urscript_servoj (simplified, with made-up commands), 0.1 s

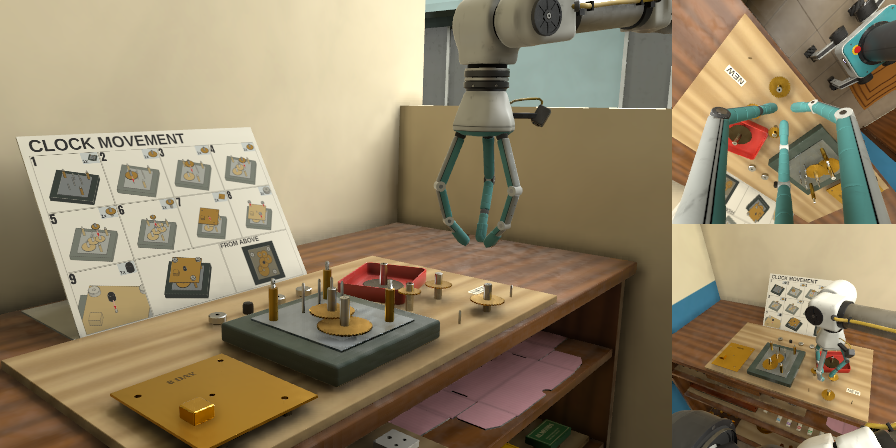R joints 131 58 -115 134 106 -82 -37, 467 -216 127, 1 0 -100, -30 96 0, 24, tips 0 -18 200, 16 9 199, -16 9 200. Torso joints 256. Base. Camera 31 577 320, 65 -73 -20, -75 -67 0
servoj([2.2912, 1.0142, -2.0005, 2.3332, 1.8455, -1.4282, -0.6378])
rq_move(220)
set_thumb([0.000, -0.018, 0.200])
set_index([0.016, 0.009, 0.199])
set_middle([-0.016, 0.009, 0.200])
set_torso([0.256])
set_base([0.000, 0.000, 0.0000])

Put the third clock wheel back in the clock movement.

servoj([2.2565, 1.0689, -2.0409, 2.3592, 1.7785, -1.4169, -0.7998])
set_index([0.017, 0.010, 0.200])
set_middle([-0.016, 0.010, 0.200])
set_torso([0.257])
set_base([0.000, 0.000, 0.0001])
